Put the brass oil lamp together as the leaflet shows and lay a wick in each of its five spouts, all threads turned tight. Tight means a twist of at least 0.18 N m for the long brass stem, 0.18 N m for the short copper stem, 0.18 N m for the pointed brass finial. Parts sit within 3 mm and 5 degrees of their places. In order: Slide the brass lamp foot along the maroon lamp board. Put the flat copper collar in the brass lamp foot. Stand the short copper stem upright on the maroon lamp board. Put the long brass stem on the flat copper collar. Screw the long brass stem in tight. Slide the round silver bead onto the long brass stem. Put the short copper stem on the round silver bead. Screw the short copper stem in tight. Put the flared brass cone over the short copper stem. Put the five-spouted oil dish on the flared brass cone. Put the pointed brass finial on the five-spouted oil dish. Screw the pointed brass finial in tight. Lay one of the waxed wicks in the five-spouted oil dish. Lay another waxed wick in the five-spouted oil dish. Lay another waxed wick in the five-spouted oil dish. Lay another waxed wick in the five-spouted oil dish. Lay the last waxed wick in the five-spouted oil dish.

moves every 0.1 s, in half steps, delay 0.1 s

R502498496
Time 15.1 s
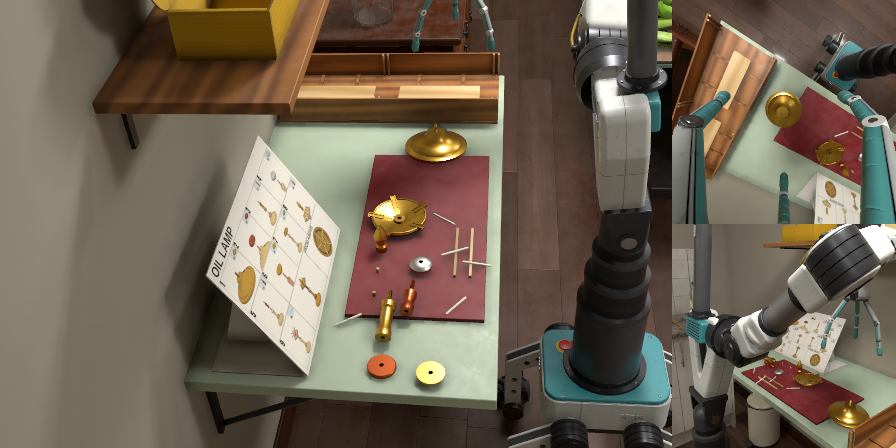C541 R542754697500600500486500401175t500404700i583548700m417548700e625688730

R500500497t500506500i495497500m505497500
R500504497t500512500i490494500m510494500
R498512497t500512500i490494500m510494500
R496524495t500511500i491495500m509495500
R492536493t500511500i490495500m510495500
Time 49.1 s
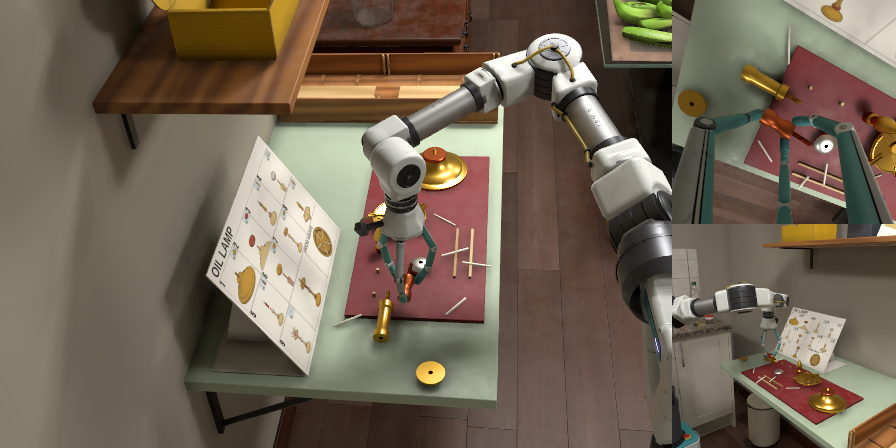C541 R504811560500600500522500597041t500459701i517511700m483511701e580722604

Ri486492495
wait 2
R508494501504500499500
R516494508512500498500
R532494515525500496500
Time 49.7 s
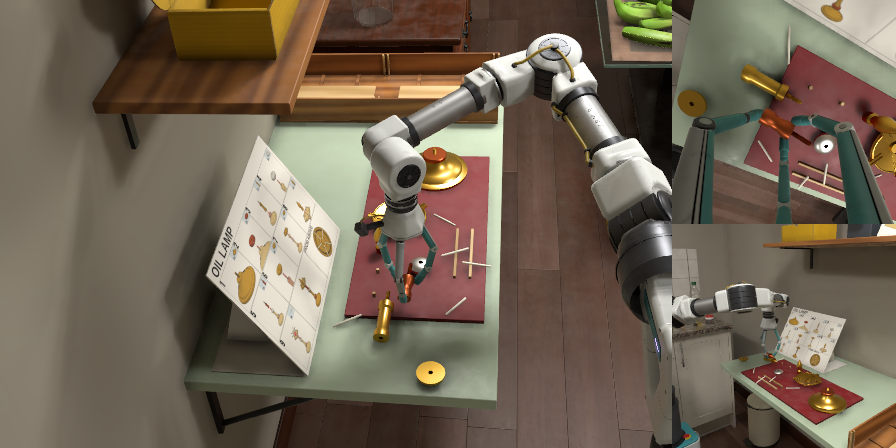C541 R505811560501600502522498597041t500458701i517510700m483510700e580721604

R549494523535500493500e491482492
R562496530548500490500e482472487
R570498536554500488500e472468481
R570506536554500488500
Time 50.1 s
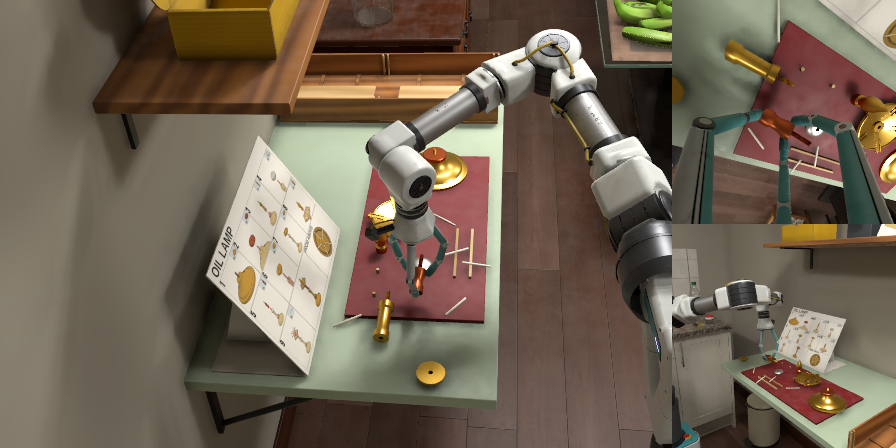C541 R514810566505597523522476595041t500458701i517510700m483510700e577717601

R559510532548500490500
R542518520532500492500
R523520510517500496500
R510514503
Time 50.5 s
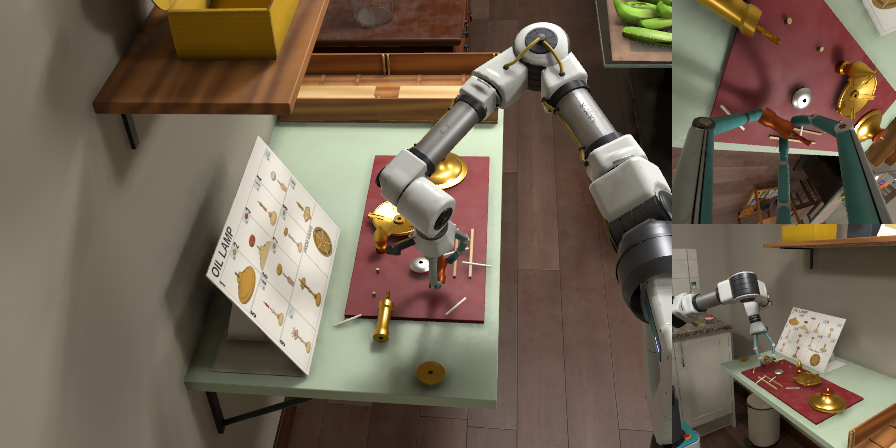C541 R523812573510588547519452585041t500458701i517509700m483510700e571712598

R504506499
hold
hold
hold
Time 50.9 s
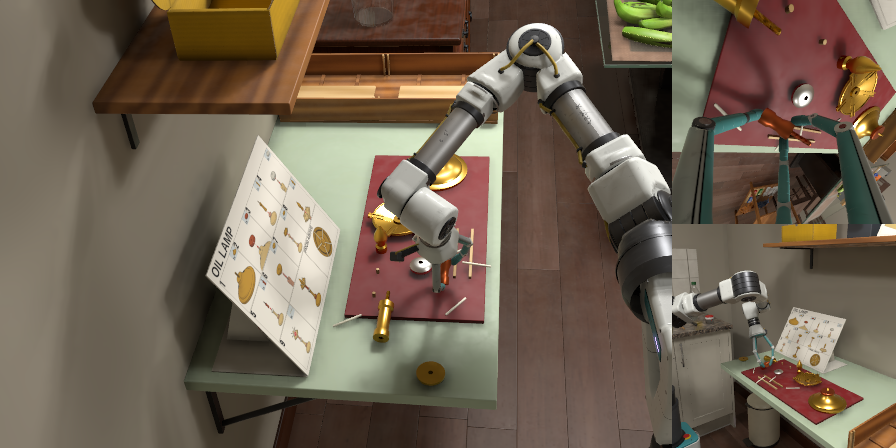C541 R524814574511587548519450585041t500458701i517509700m483510700e570712597

R500498497510500497500
R502502496523500494500
R501506494544500491500
R499512493557500488500e348488396
R500516490555500489500e354506394
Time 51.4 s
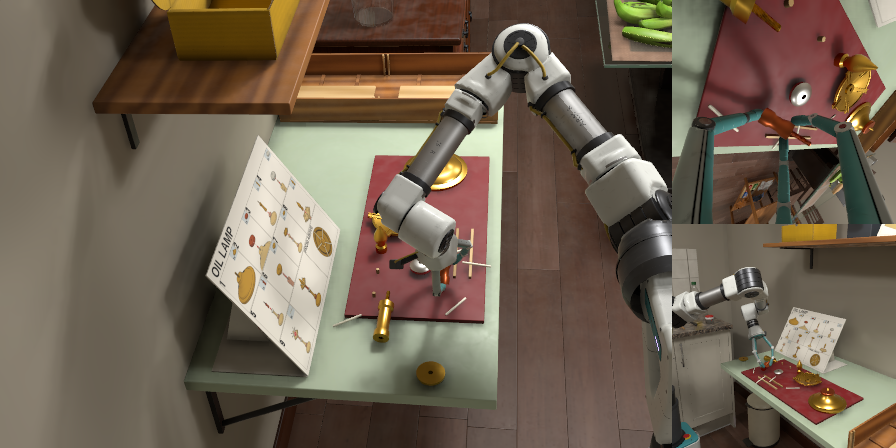C541 R524815575514577562517436575041t500458701i517509700m483509700e553708586

R500518490542500492500
R500510487525500496500
R499504483
R498502478i494497499m508497499
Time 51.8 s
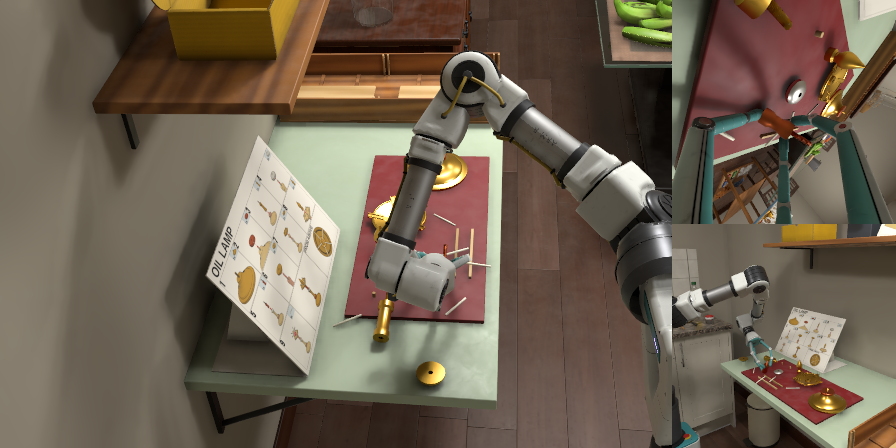C541 R524816574518559579513419558041t500459701i517509700m483510700e537710574

R497502474i491495498m511495497
R496500473i489493497m512493496
R497500474i487491496m513491496
Rm513490495
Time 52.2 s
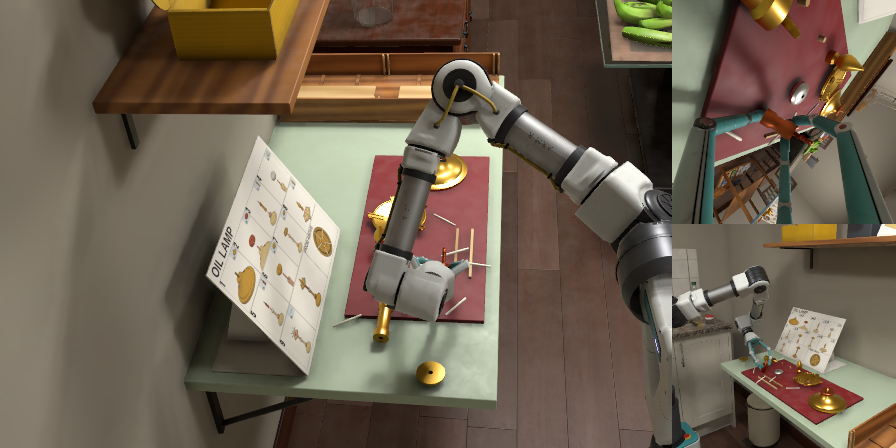C541 R523817570518559579513419557040t500461700i518511701m483511701e534711571

R500500490i487491495m512489495
hold
hold
hold
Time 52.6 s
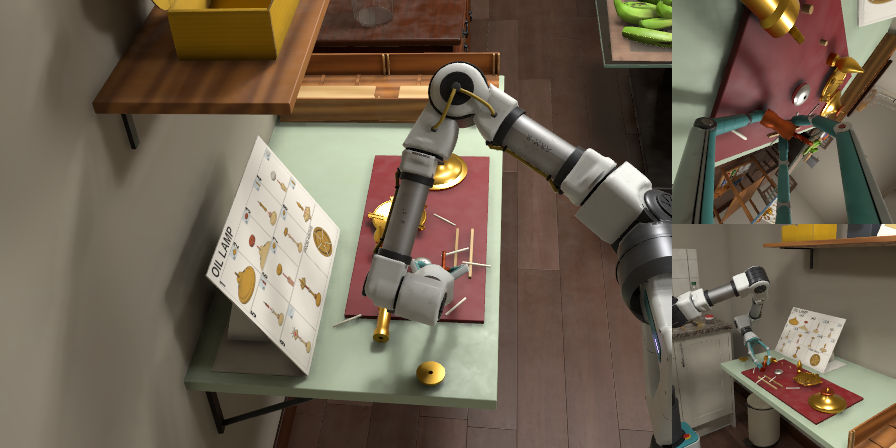C541 R523817569518559579513419557038t500462700i517509700m482508700e534711570

R501494502490500503500
R503492508478500505500
R506488513472500507500
R507488515472500507500
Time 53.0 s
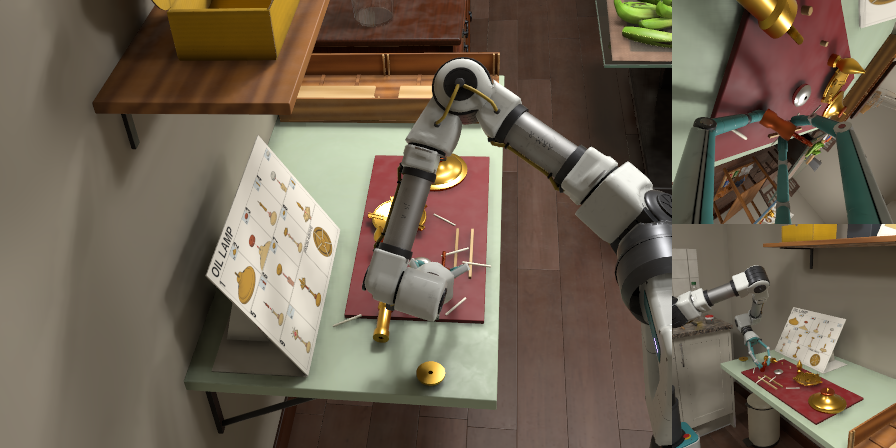C541 R523817570517565574514424563039t500460701i517508700m482507700e541709576

R503490510481500505500i495500499m506502499
R502492503i492501499m510504499
Ri489501498m514505498
Ri485498496m517502496
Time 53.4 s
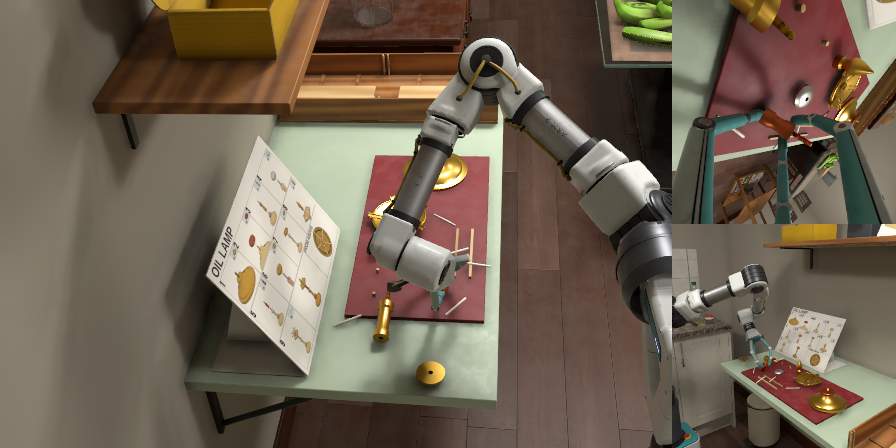C541 R523816571515573567516432571040t500461701i518510701m483510701e548708582

Ri484496495m518499495
Rm517497495
hold
Rt500489500i494495497m503495498
Rt500486500i491493496m505491497
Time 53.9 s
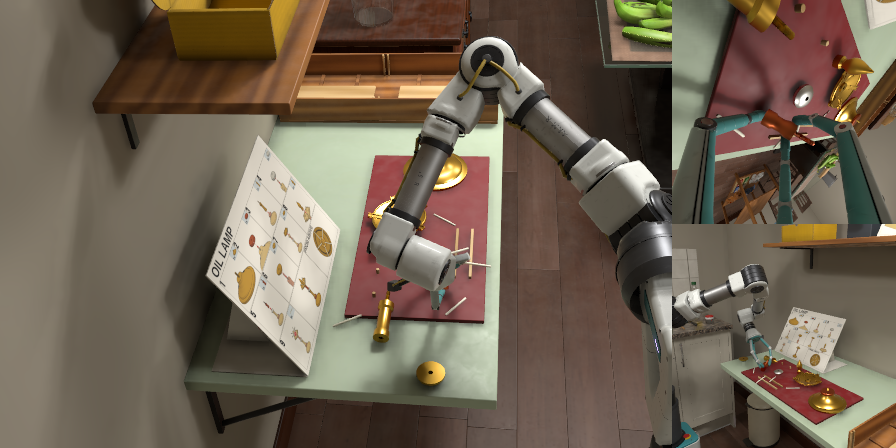C541 R523816571515573567516432571040t500462700i518511701m484511701e548708582

Rt500486500i488492496m507490496
Rt500490500i485496496m512494496
Ri484499496m516498496
Rt500492500i483502496m519502496
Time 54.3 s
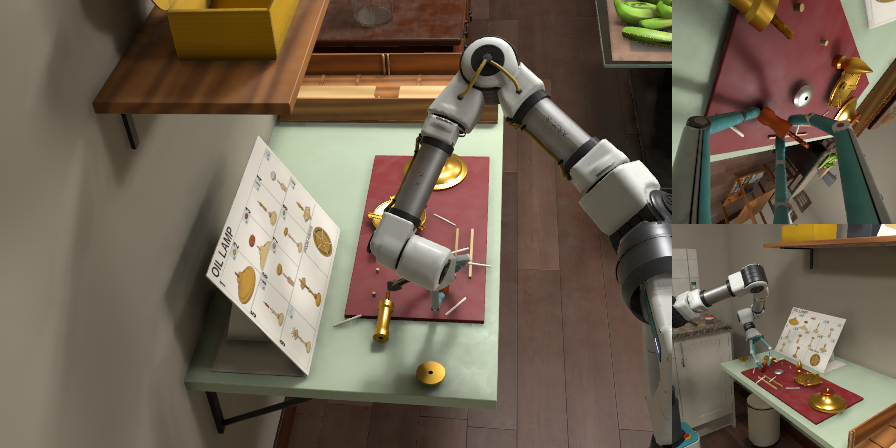C541 R523816571515573567516431571043t500452700i515505699m481503700e548708582

hold
hold
hold
hold
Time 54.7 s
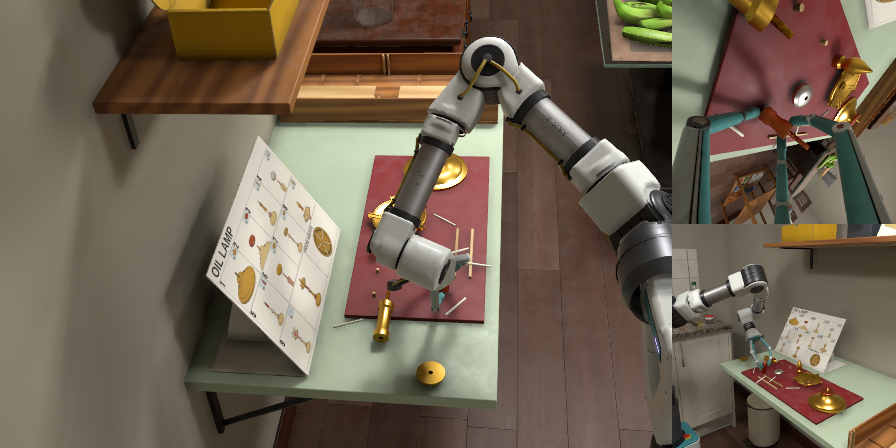C541 R523816571515573567516431571043t500452700i515507700m482506700e548708582

R500498490
R499498486
R498498481
R497496480
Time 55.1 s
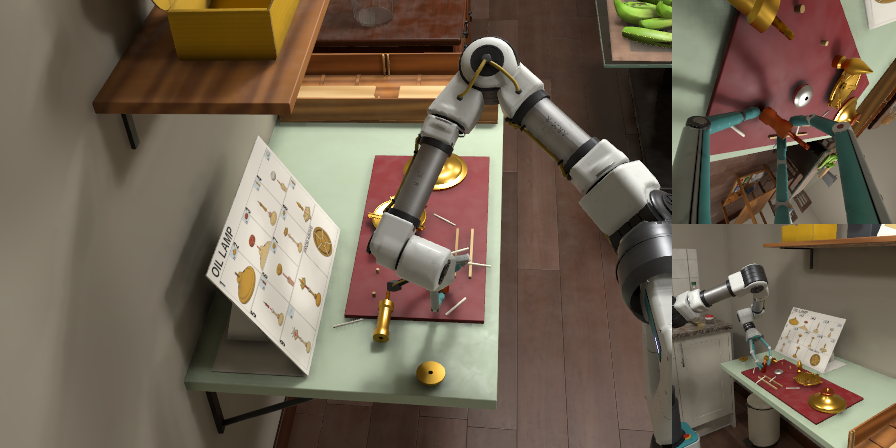C541 R523816570515573567516431571043t500452700i515507700m482506700e547708581

R498496478
R498496478e492510499
R498498478t500504500i497500499m507503498e490510497
R497500480t500506500i495501498m512505497e490508497
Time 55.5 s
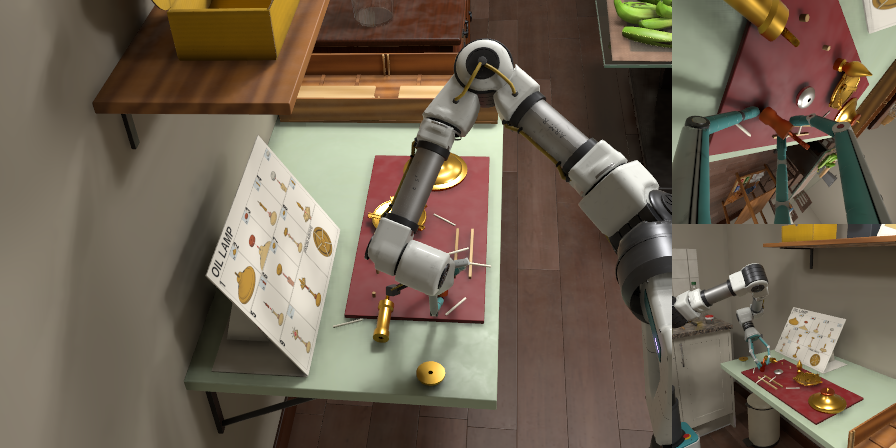C541 R522816567515573567516431571044t500450700i515507700m482506700e545708580

R498500481t500508500i493501497m515505496e488504492
R499498483t500503500i489501496m517503495e491500492
Rt500498500i484500495m517499495
Rt500496500i482500495m516497495
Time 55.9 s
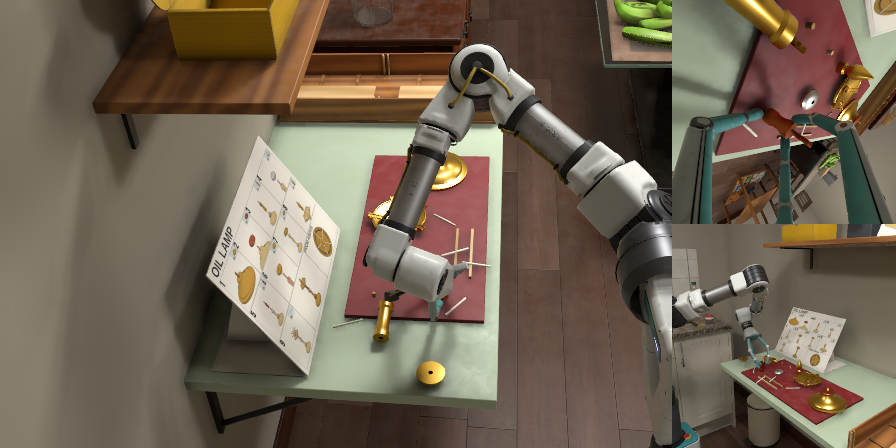C541 R522816564515573567516431571042t500457700i519509700m486511700e542708578

R502496496
hold
hold
hold
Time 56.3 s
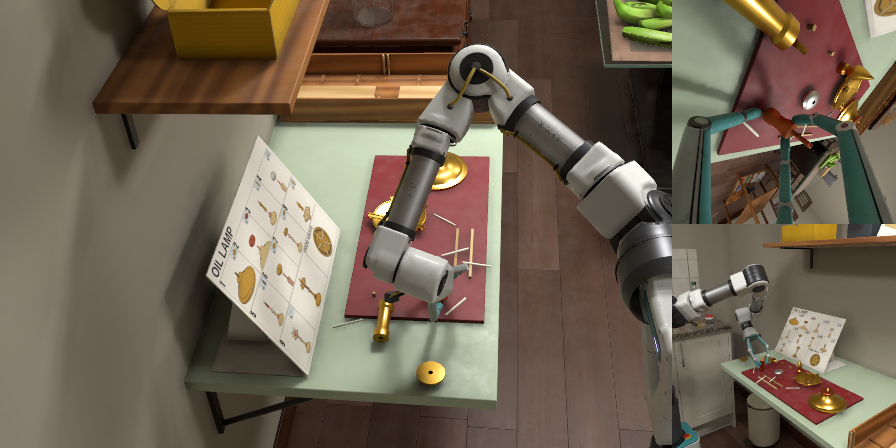C541 R522816564515573567516431571044t500454700i519510700m486511700e542708578

R501498494
R499498493
R498498488
R499498486
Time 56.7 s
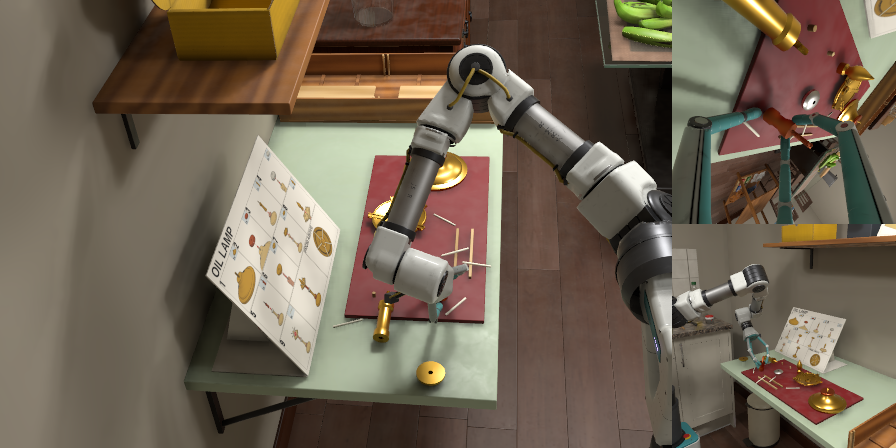C541 R521816563515573567516431571044t500454700i519510700m486511700e542708577

R500498484
R500498487
R500498490
Rt500497500i491496499m502495500
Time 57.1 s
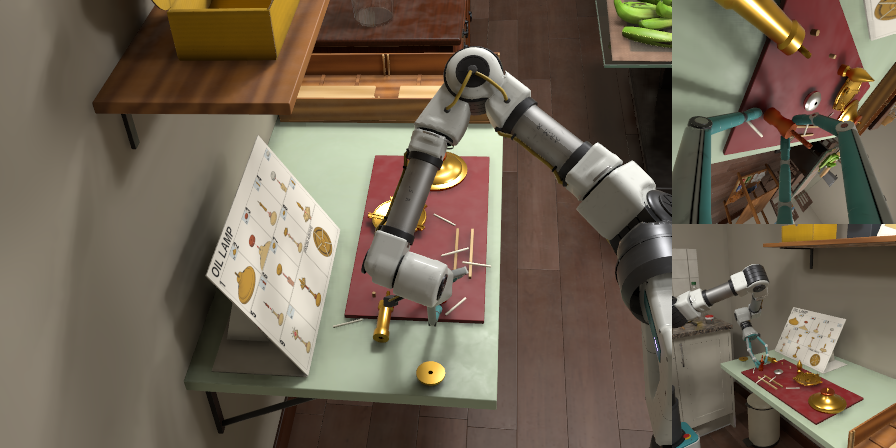C541 R521817561515573567516431571044t500455700i519510700m486511700e540708575

Rt500495501i490495499m503493500
Rt500493501i489496499m505491499
Rt500493500i488496497m510492497
Rt500492500i486497496m514495496
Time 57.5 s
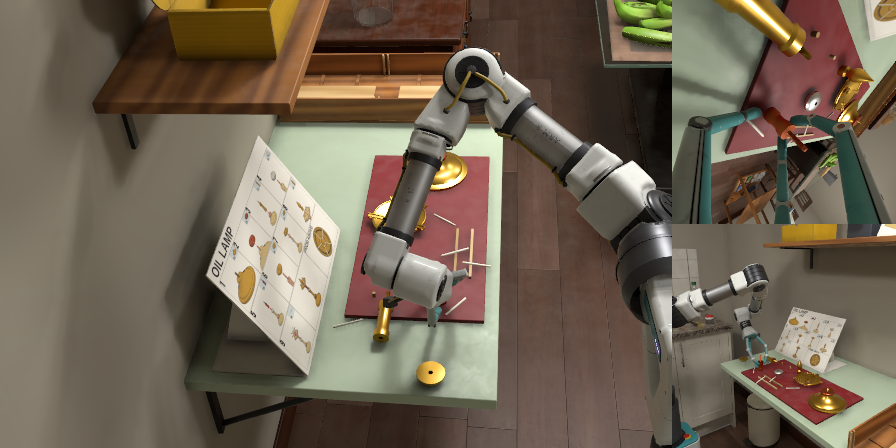C541 R521816561515573567516431571043t500453701i516508701m482505701e540708575

Ri485497495m517500495
Rt500515499i509505500m491505500
Rt500517498i508504499m491504500
Ri507504499m490503500
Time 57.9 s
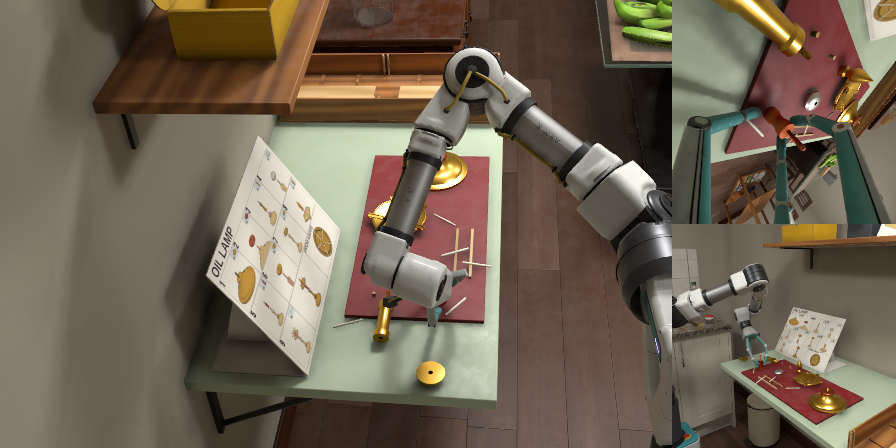C541 R521816561515573567516432571042t500459700i518509700m481506700e540708575

Ri509505500m491505500
Ri506504500m497506500
Ri503503500m500506499
hold
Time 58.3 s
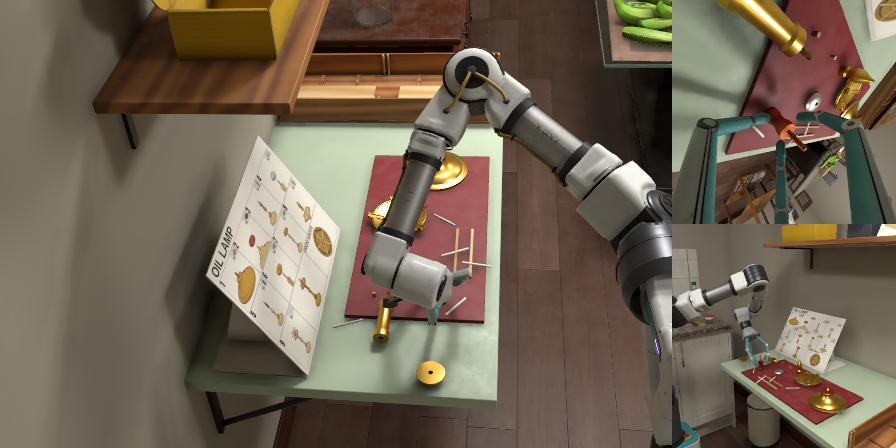C541 R521817561515573567516431571050t500469699i528515700m471513700e540708575

hold
Rm500501500
hold
Rm500501500
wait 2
R503494500488500502500t500499501i500501500m499501500
R502490503474500506500
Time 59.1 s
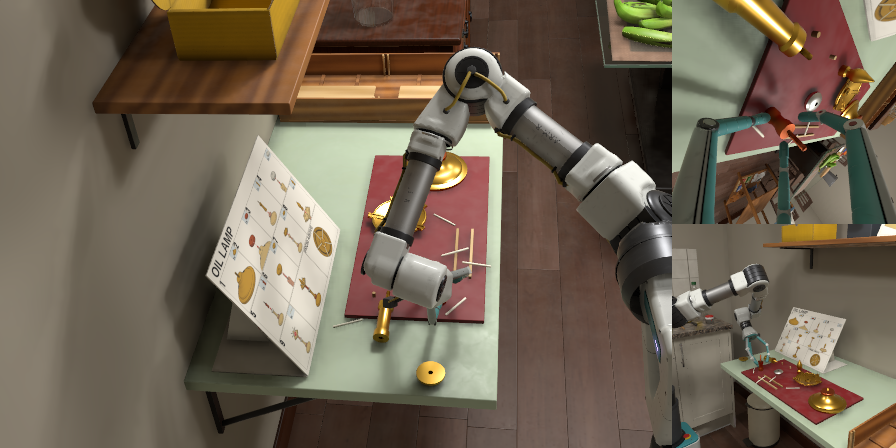C541 R521817561515574566516432572050t500469699i527516700m473516699e541708576

R506484511450500511500t500499501e633504606
R508482517431500516500e686516628
R508482519420500518500e719544630
R507486518418500519500e722584615
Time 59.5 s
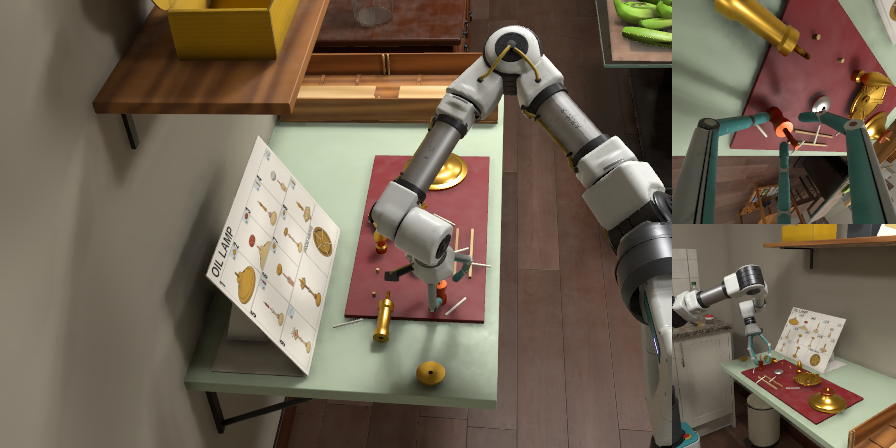C541 R521815562509593536521463591051t500468700i527516700m472516699e569710596

R502492512431500516500e679604583
R501496504449500513500e628608554
R499498498471498505500
hold
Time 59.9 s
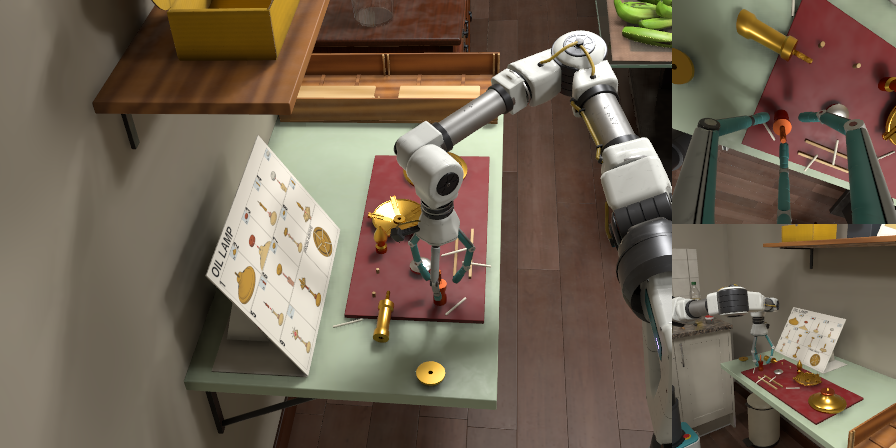C541 R521815562500600501522499597051t500468700i527516700m472516699e594726607

R502498496497500500500
hold
hold
hold
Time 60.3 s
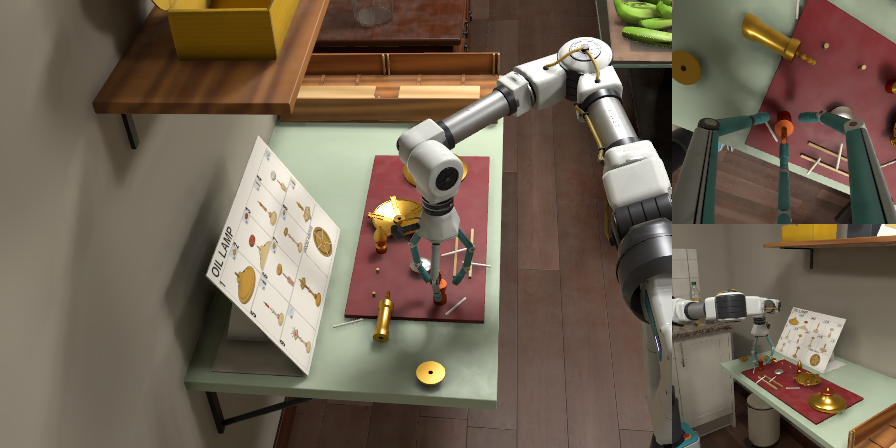C541 R521815561500600500522500597051t500468700i527516700m472516699e595727607

hold
R500482497t500495500i504502500m496502500
R500466497t500490500i508504500m492504500
R500434497500504500500t500491500i508504500m493504500
R499412498500512500500
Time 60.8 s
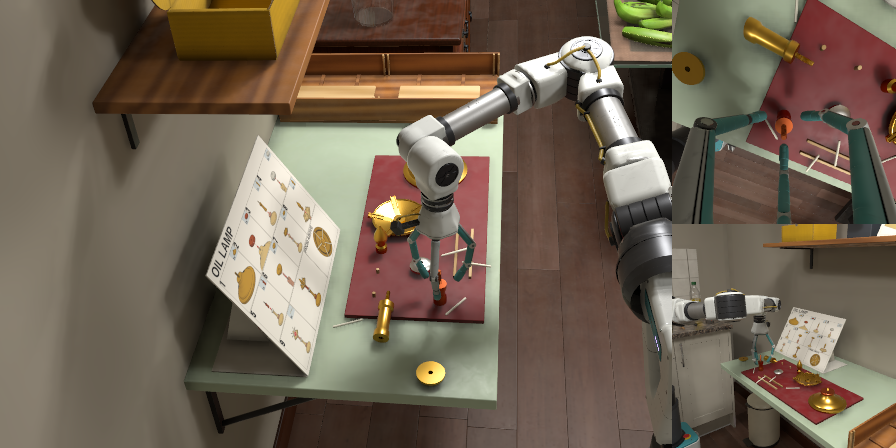C541 R521810561500600500523500597067t500460700i534520700m466520699e596726607

R489412496500548500500
R478432495500588500500e487454487
R469454494502618499500e476446483
R464470493500630500500
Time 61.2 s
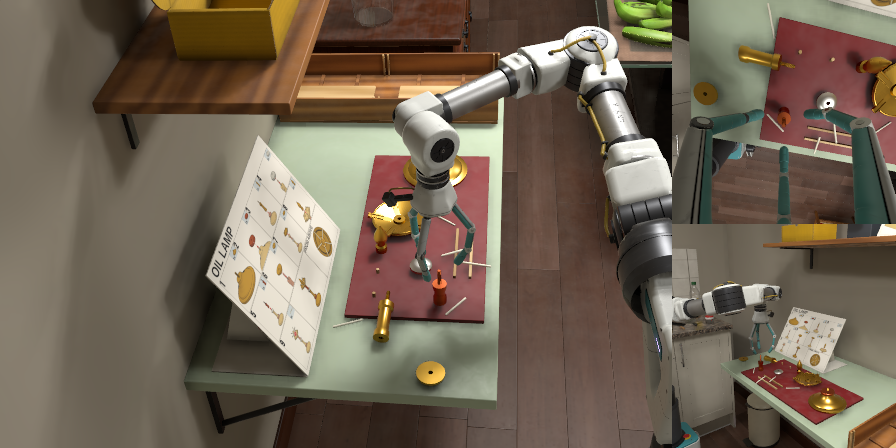C541 R518798561500600500561500579070t500459700i536520700m465520699e594718605

R464486493500632500500
R462496494501634502500
R462506494500634500500
R459512494501634502500
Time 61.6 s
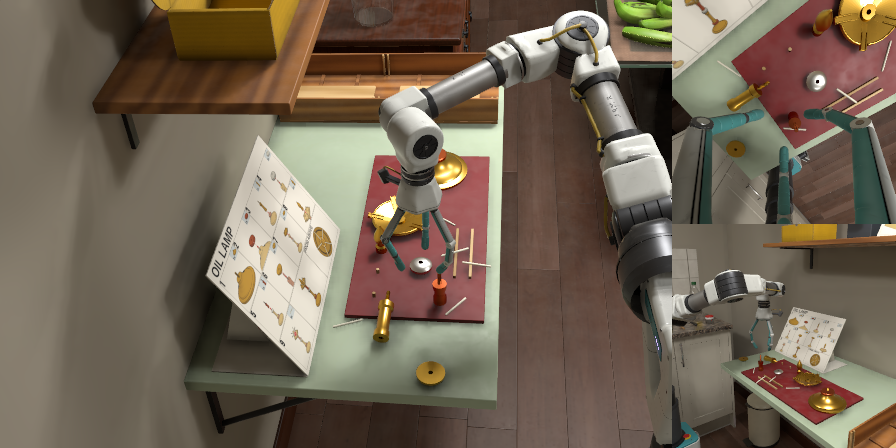C541 R511797560500600500599500511070t500458700i536520700m465520699e588708601

R458518492501632502500e458468477
R458522492501632502500e453470473
R458524492500632500500
R459526494498634501500
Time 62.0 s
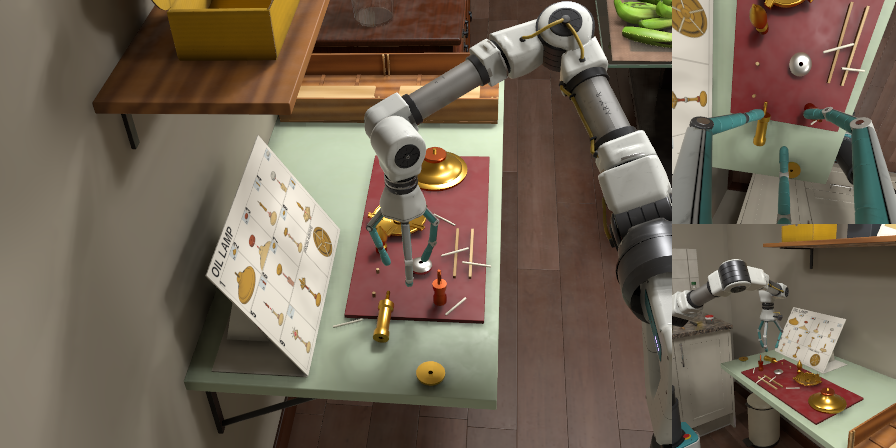C541 R503801559501600500577500437070t500459700i536520700m465520699e580701595

R459526494500634503500
R461528493501632502500
R464534493501618502500
R469544494501598502500
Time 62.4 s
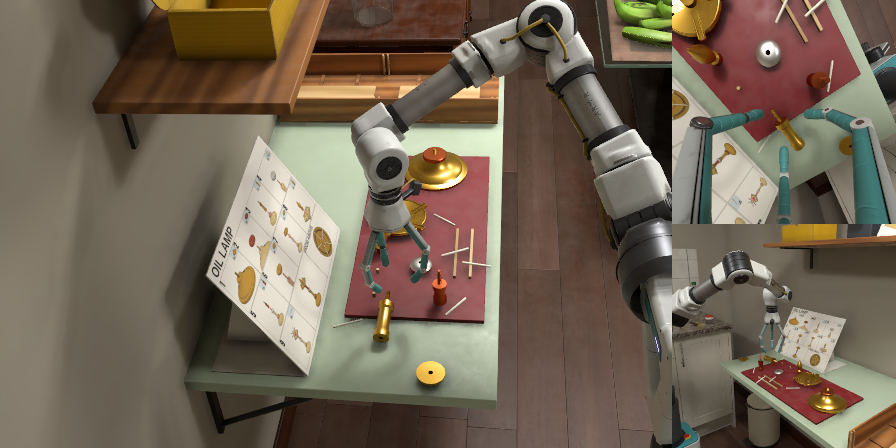C541 R496806559501600500510500401070t500458700i536520700m465520699e571695588

R482548497500564503500e464510490
R493542498498534501500
R500526500
hold
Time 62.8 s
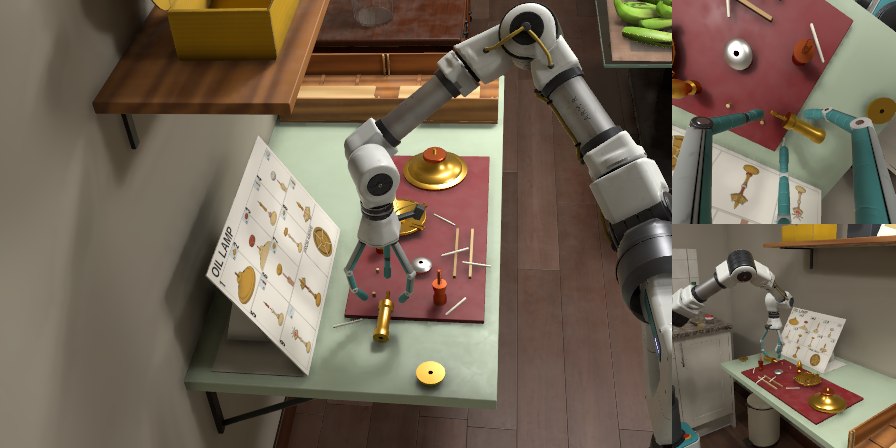C541 R493814559500600500481500402070t500459700i536520700m465520699e565696586

hold
hold
hold
R503504498
R505512496
